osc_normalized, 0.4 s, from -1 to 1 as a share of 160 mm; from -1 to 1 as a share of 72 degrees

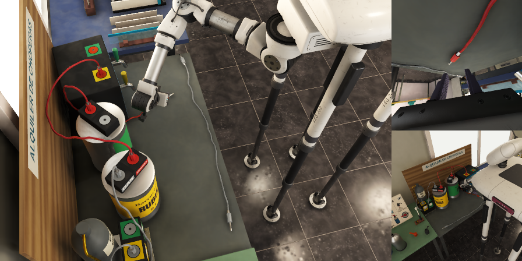R 614 -196 76, -37 -61 -70, 86 -51 -2, 38. Base. Camera 708 740 1305, -13 -51 -85, -97 24 0

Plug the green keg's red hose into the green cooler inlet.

[-0.012, -0.051, -0.083, -0.025, 0.000, -0.040, 0.30, 0.000, 0.000, 0.000]
